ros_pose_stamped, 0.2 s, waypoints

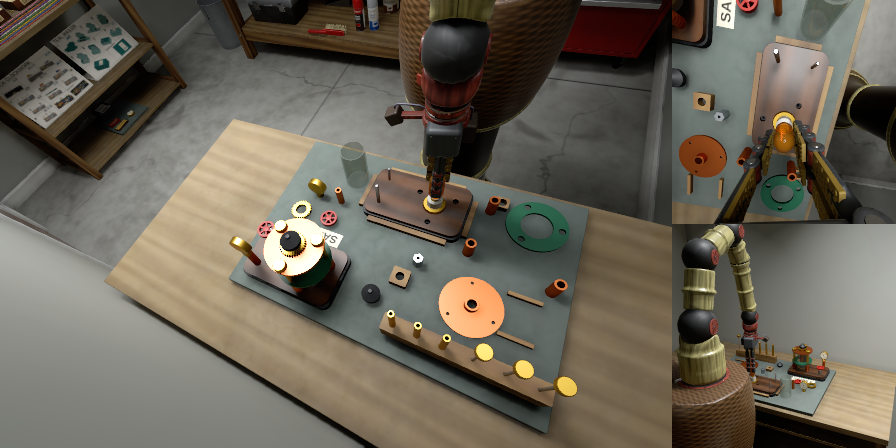R 414 205 127, 0 1 -100, -83 -55 0, 28. Base. Camera 753 421 668, -22 -47 -85, -72 67 -19
pose: {position: {x: 0.4142, y: 0.2046, z: 0.1266}, orientation: {x: -0.881, y: 0.473, z: 0.001, w: 0.003}}
gripper: {position: 0.0284}
base: {forward: 0.0000, left: 0.0000, turn_left: 0.000}

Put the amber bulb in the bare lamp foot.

pose: {position: {x: 0.4135, y: 0.2046, z: 0.1269}, orientation: {x: -0.746, y: 0.666, z: 0.004, w: 0.000}}
gripper: {position: 0.0247}
base: {forward: 0.0000, left: -0.0001, turn_left: 0.000}
